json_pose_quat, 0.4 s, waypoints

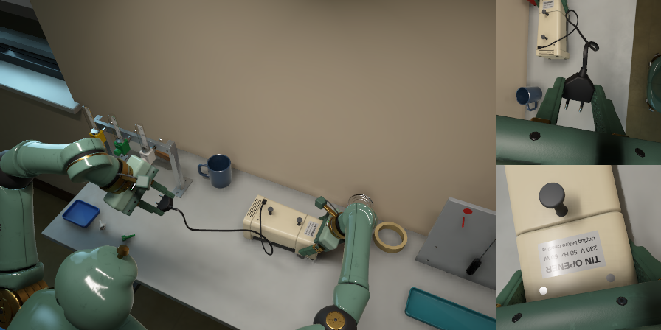R 659 -287 54, -1 58 -82, 100 0 -1, 97. L 409 -7 379, 36 -39 -85, -89 15 -44, 34. Camera 7 -436 1125, 58 31 -75, 44 -90 -3
{"right": {"position": [0.659, -0.287, 0.054], "rotation": [0.216, -0.677, -0.671, -0.211], "gripper": 0.097}, "left": {"position": [0.409, -0.007, 0.379], "rotation": [0.020, -0.592, 0.758, -0.275], "gripper": 0.034}}

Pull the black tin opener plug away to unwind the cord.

{"right": {"position": [0.659, -0.287, 0.055], "rotation": [0.216, -0.678, -0.670, -0.211], "gripper": 0.087}, "left": {"position": [0.424, 0.095, 0.271], "rotation": [0.045, -0.630, 0.761, -0.147], "gripper": 0.024}}
